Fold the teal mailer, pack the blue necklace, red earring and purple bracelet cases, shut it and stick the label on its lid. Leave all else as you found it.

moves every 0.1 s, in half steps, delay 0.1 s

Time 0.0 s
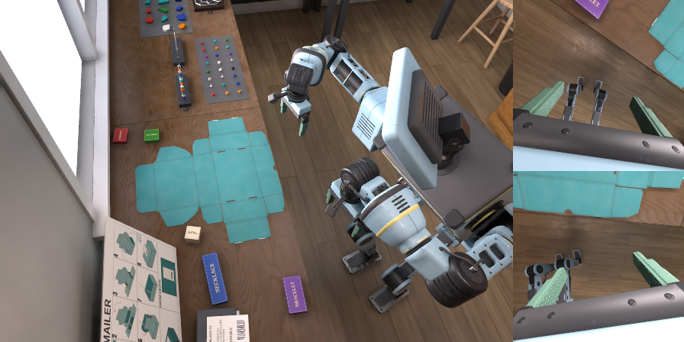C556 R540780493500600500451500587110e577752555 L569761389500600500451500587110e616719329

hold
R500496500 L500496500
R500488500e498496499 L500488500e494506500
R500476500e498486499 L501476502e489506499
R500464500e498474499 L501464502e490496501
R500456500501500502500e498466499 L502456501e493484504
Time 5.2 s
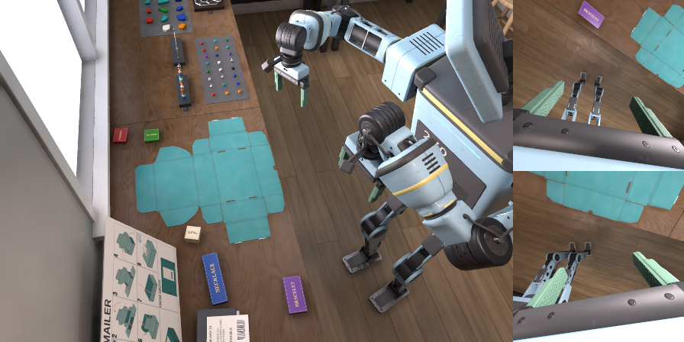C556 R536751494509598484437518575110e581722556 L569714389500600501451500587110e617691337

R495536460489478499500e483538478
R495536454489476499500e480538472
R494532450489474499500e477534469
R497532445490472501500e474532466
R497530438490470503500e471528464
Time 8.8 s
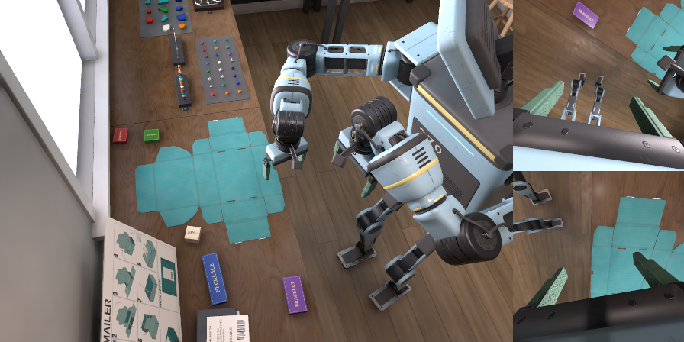C556 R528768434500600500412500453110e543721508 L565714394500600501453500588110e612691340

B510474481
B511470479
B512467477
B512466475
B513464474
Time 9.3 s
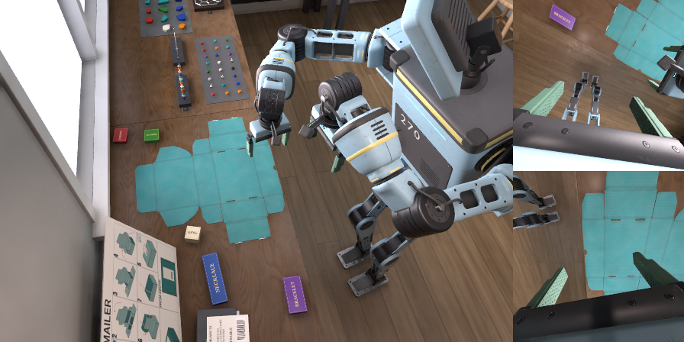C556 R515768456500600500408500460110e537721528 L549714413501600501460500592110e593691355

B513463474
B514463474
B514463473
B513464474
B512465475
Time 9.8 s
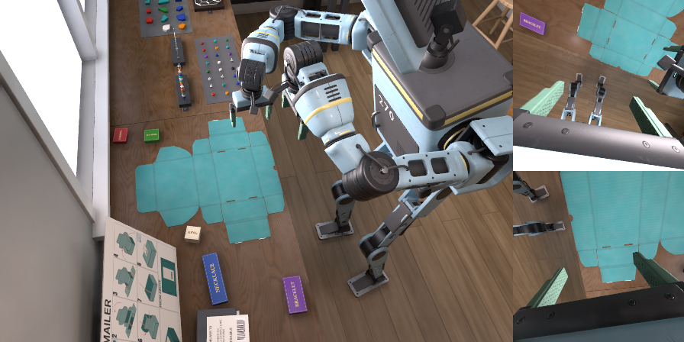C556 R502768485500600500405500469110e531721555 L531714439501600500470500595110e569691377

B512467477
B511470479
B510474481
B509478484
B507481487
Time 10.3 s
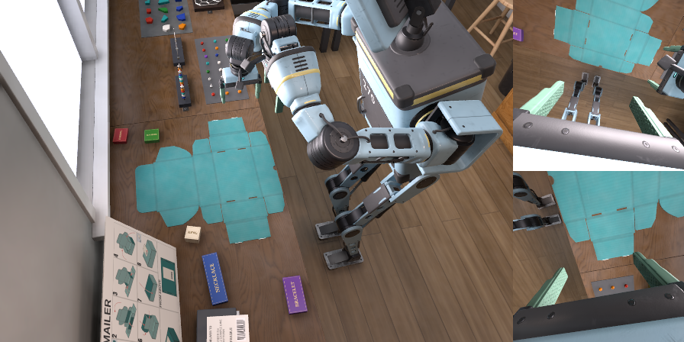C556 R493768510500600500403500477110e527721578 L518714462501600500477500597110e551691397

B505486490
B503490493
B502495496
hold
hold
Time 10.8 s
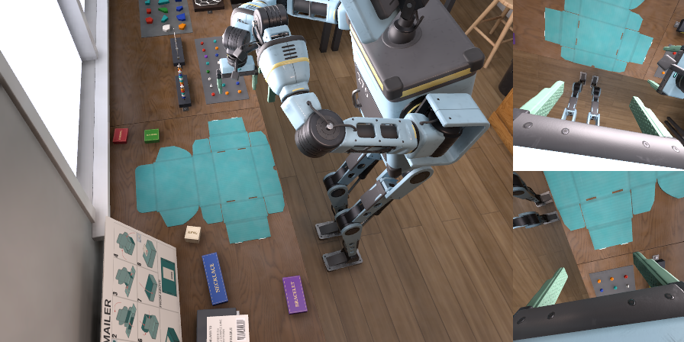C556 R491768519500600500402500480110e527721587 L514714471501600500480500598110e544691406

hold
hold
hold
hold
hold
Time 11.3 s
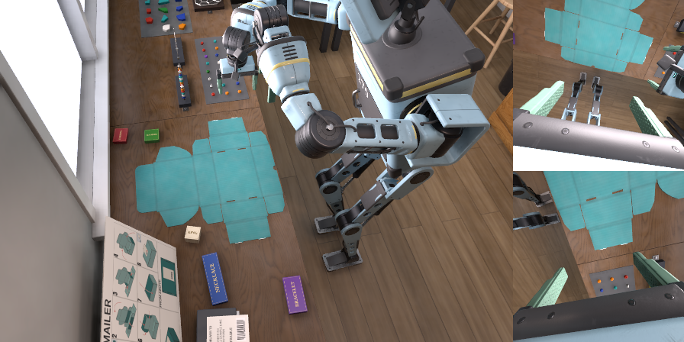C556 R491768519500600500402500480110e527721587 L515714470501600500480500598110e544691406

E503500
E518501
E546502
E580504
E611505
E632506
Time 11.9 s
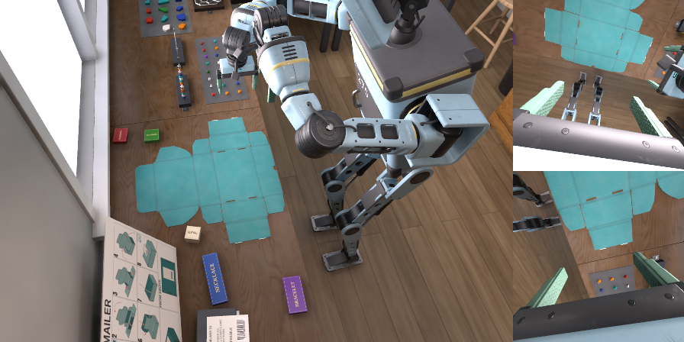C556 R491768519500600500402500480110e527721587 L515714470501600500480500598110e544691406

E641507
E637507
E621506
E593504
E557502
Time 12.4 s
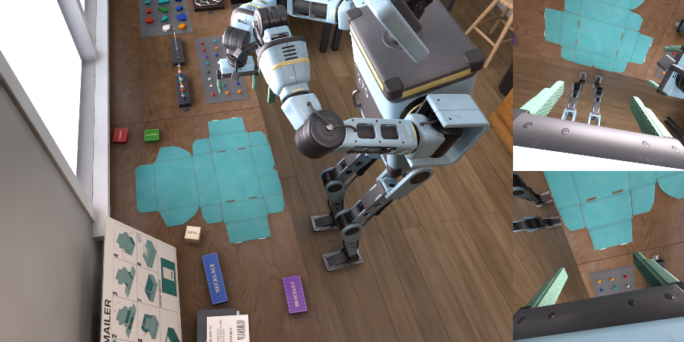C556 R491768519500600500402500480110e527721587 L515714470501600500480500598110e544691406

hold
hold
hold
hold
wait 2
R486512493500502500466 L487534473500516500466e508500468
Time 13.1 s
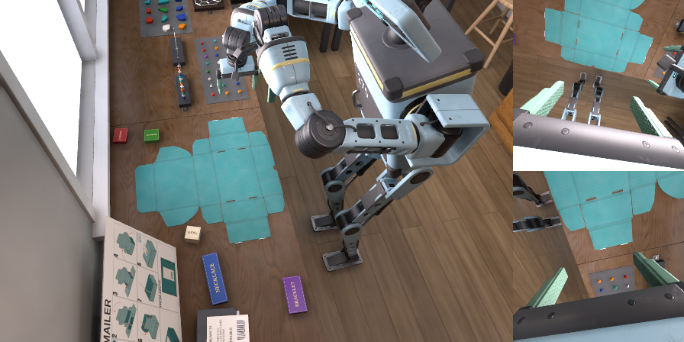C556 R491768519500600500402500480110e527721587 L515714470501600500480500598110e544691406

R473526486501504498500 L474570446500530500500e518498437
R468532479501506498500 L468584431503536499500e519506429
R470530480501506498500 L470580432503536499500e517522439
R470530484499506497500 L473580436501536498500e514540448
R467528485498506499500 L474580439501536498500e513546455
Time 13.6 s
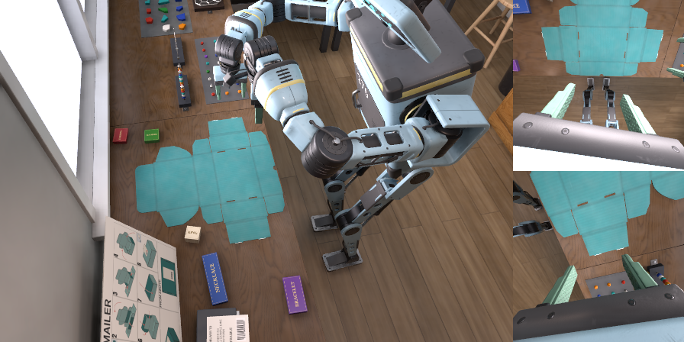C556 R485774515501600501401501484076e524723581 L508730457501600501505498600076e547693393

R468530483500506500500 L472582438501536498500
R470530480500504500500 L469582434500536500500
R469528481500504500500 L469580434502536501500
R470532484501506498500 L473582436503536499500
R472534485501506498500 L473582436501536498500
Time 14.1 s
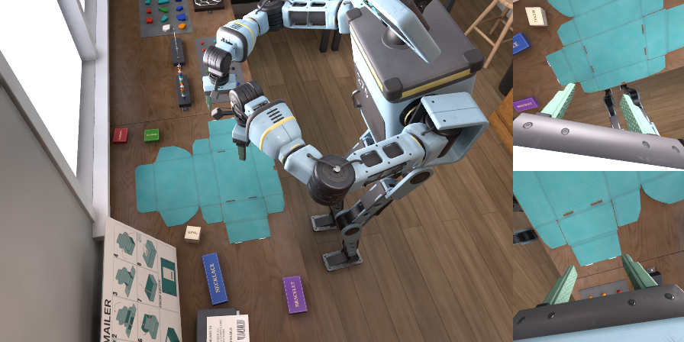C556 R476782511503600500401503489076e521726573 L501752440503600502538497593076e551706382

R473536486498506499500 L471580435500536500500
R477538488498506499500 L470580437502536501500
R478538491501506498500 L472580438500536500500
R481540490501506498500 L473582440500536500500
R482542491500506500500 L472584442500536500500
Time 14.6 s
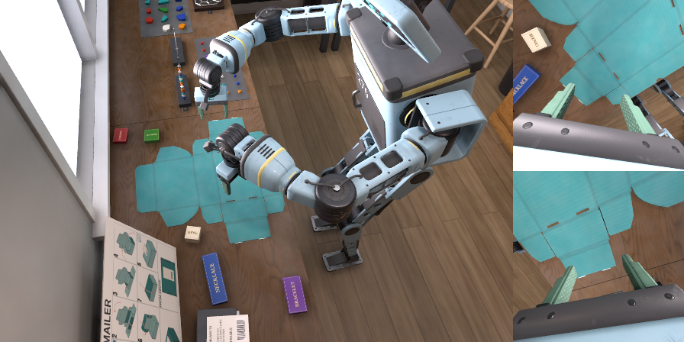C556 R470792507505600500400505494076e520730564 L493775423504600503566495575076e554717378

R485544494500506500500 L474590450502538501500
R488544496500506500500 L475592462502538501500
R490546497501506498500 L477600474500538500500
R490542497501504498500 L480594487500534500500
R495526497 L489560494500522500500
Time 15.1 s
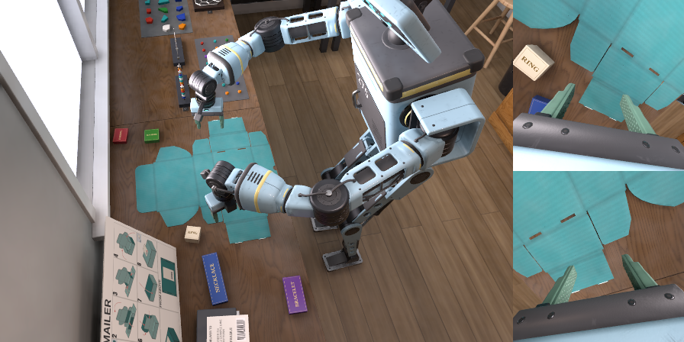C556 R466804506506600500400506500076e520735556 L486800410506600503588494548076e553729383

hold
L499498502
hold
R500506500 L502504501
R500526500 L504520500
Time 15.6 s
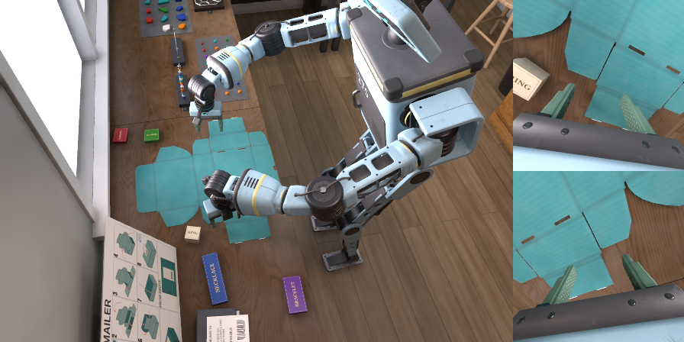C556 R466808505506600500400506501076e520737554 L484808410506600502592494539076e552733387

R502544501e505512487 L509536500e503510504
R502540501 L508534502
R500524500 L503520499
R500514500 L500512500
hold
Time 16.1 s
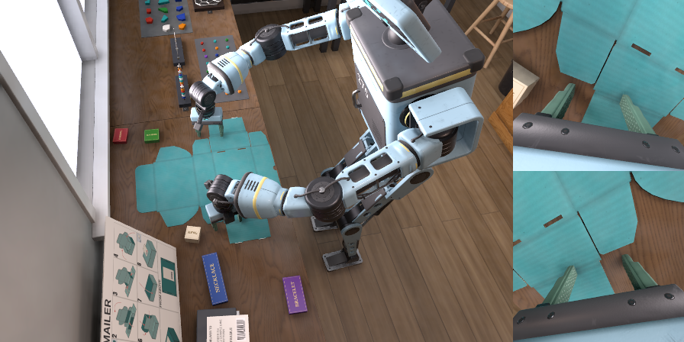C556 R466815506506600500400506501075e521739551 L486814410506600502592494539076e553735388

R500508500
hold
hold
R501508494 L500510504499500497500
R503510490504500497500 L499510511497500496500
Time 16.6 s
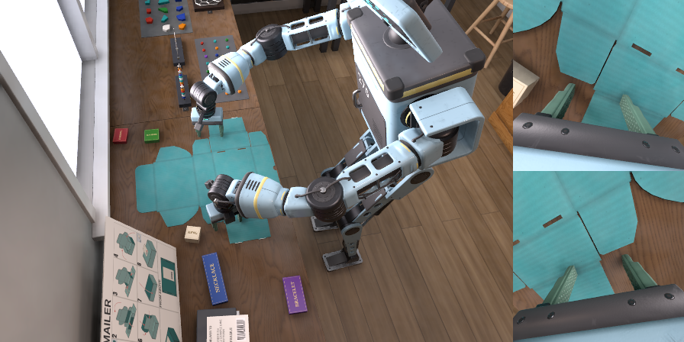C556 R466815506505600500400505501075e521739551 L486814410504600502592495539076e553735388

R504510480 L497510519
R506508472 L494508528
R506508472 L495508527
R505506482 L498506517
R505500487 L499500511
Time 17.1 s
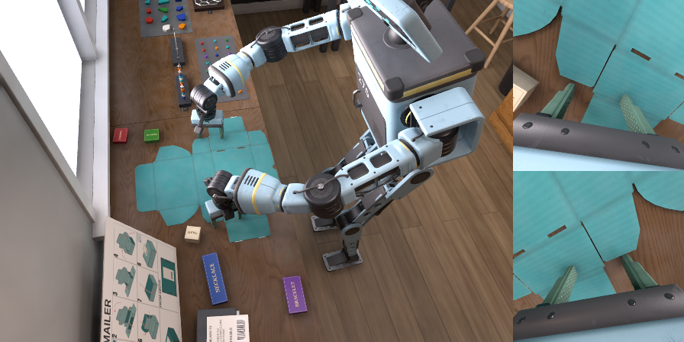C556 R466815503504600503400504503076e521739548 L485814412505600499591495541076e552735391

R504496488 L499496511
R502490492 L501490507
R504482493 L500484509
R505476491 L499478511
R504474488 L498474512
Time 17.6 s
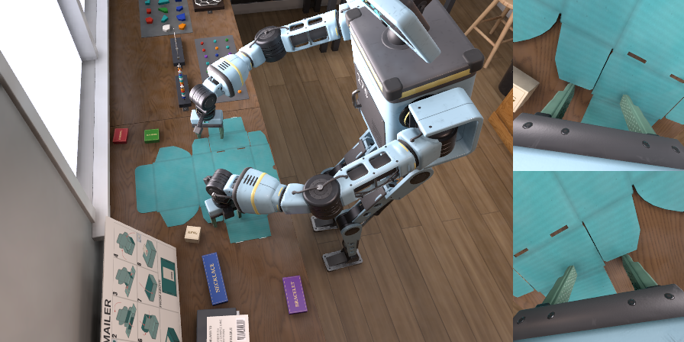C556 R466814502506600503400506502076e521739549 L485812413506600500591495540077e552734390

R504472484 L497472514
R503476486 L498476512
R501500503496498500500 L501498498504502500500
R497526519494498499500 L505524482506502501500
R495538522 L505538478
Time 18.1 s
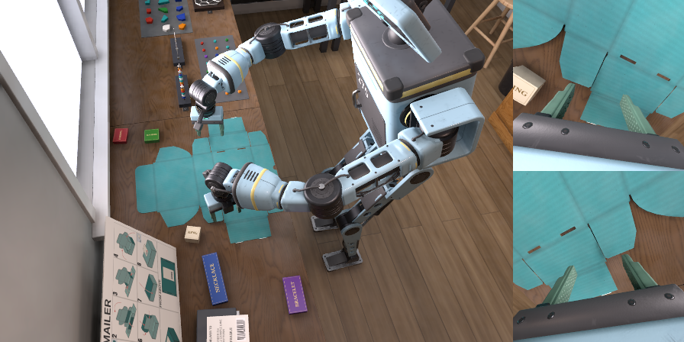C556 R467809501506600502400506501076e520737550 L485807414506600501592494540076e552732388

R498534508 L502536492
R503520490 L498520508
R505504482 L497504519
R503490481 L497490519
R503478486 L497478514
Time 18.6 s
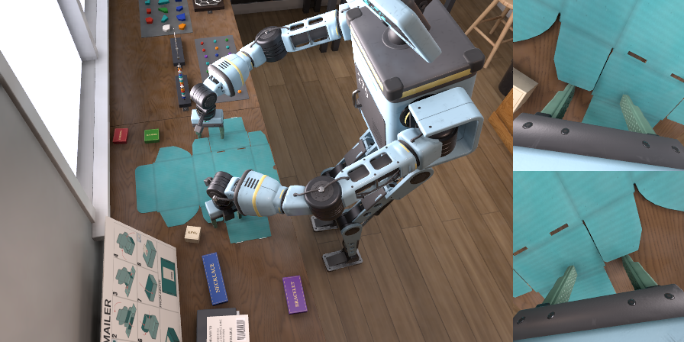C556 R467815503506600500400506501076e521740549 L485813413506600502592494540076e552736390

R504466480 L496466520
R507464474 L495466527e492478503
R506476476 L496478525
hold
R504504488
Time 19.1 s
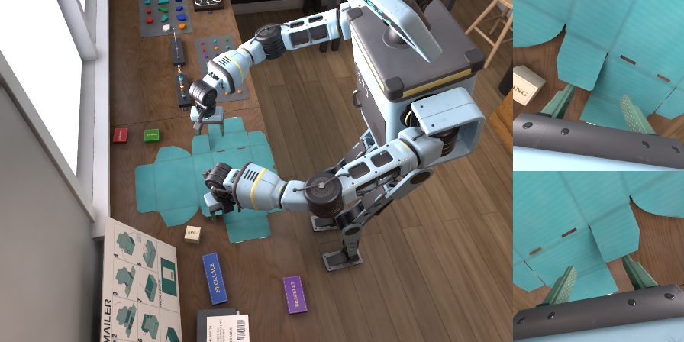C556 R467808500505600501400505503076e520737550 L485806415505600501591495541077e551731389

hold
hold
R506492476 L496492525
R509480462 L493478539
R513472446496492498500e493482474 L491472556504508500500
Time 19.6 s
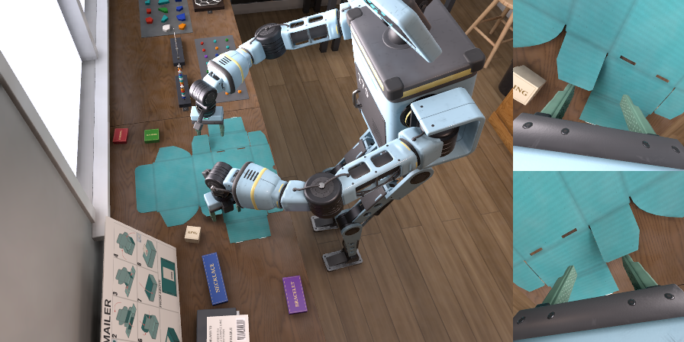C556 R467807500505600502400505503076e520737549 L484806415505600501591495542076e551731389

R512476447497490496500 L491478556504510497500
R508476455498482499500 L490478549501518498500
R508482459500474500500 L490482540500526500500
R507494461496474500500 L491492538504526500500
R507506461490480497500 L491506538511520501500
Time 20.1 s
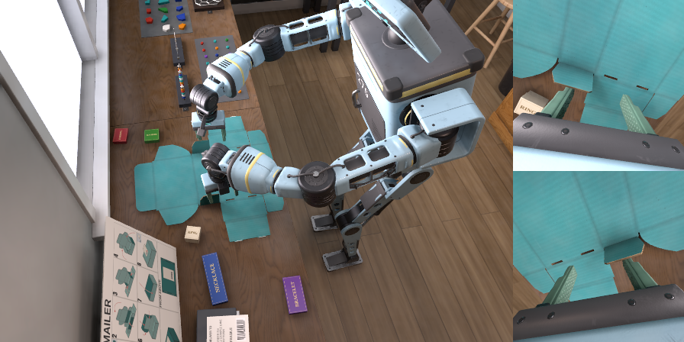C556 R469801487506600501401506490076e519733542 L482799429506600501595494529076e547729397

R506518463481488497500 L491520538518512505500
R506526463473496495500 L492526537526504507500
R506534467470500493500 L495532531530500507500
R506538472472500494500 L495538527528500506500
R504540480481500497500 L496542520520500504500
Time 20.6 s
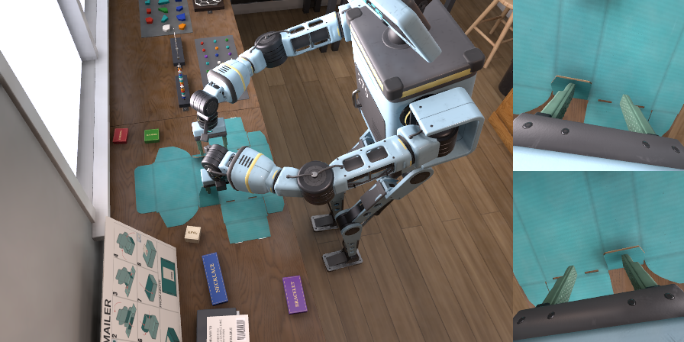C556 R471806477510598483402506479076e521738539 L480804438502598519598494519076e548734399

R503540486492500498500 L498540517
R504496493500500500500 L502496510500500500500
R505436498504500500500 L504436505495500497500e492462476
R521416511507498504500e483466554 L524416497491502500500e500452448
R546436529509496505500 L552436491490504502500
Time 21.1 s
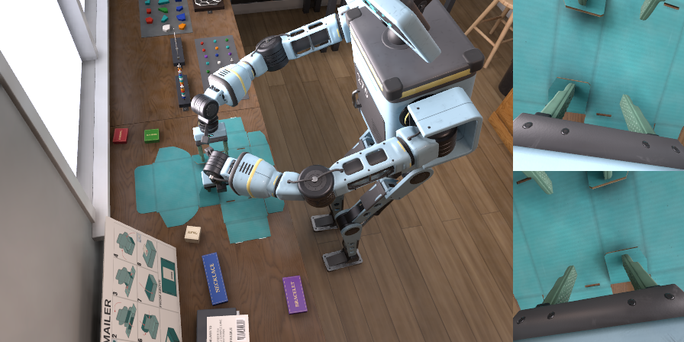C556 R472806473511596476403506478076e521739539 L479804442501596527598494518076e549735398

R565460543511494506500 L573460486490508502500
R578472555510492507500 L591470482489510503500
R582484568511490510500 L601480472487510502500
R572498581511488510500 L599498455486510504500e550486422
R557514593511488508500 L587514438486510504500e554490427
